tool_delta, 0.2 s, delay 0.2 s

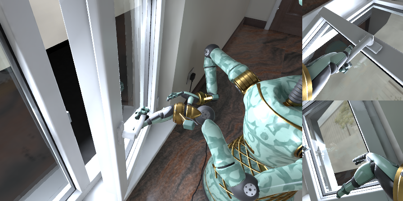R 145 612 645, -63 19 -76, -76 -38 53, 81, tips 13 -10 103, 18 89 104, 3 90 105. L -27 405 426, -84 -51 20, 51 -86 -6, 0, tips 54 -83 63, 19 -42 63, 4 -42 58. Camera 1065, 3 67 74, 100 -4 0

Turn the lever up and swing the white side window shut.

R500500500500500500500 L500505516500497495500t500503504i500501496m500500495
